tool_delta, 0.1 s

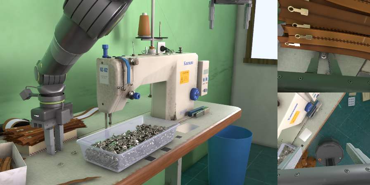R 313 -40 985, 0 100 0, 100 0 5, 110. L -228 301 712, 0 100 0, 44 0 90, 22. Camera 313, 0 20 98, 100 -1 0

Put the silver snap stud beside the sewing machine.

R500500500500500500500 L500500502500500500486
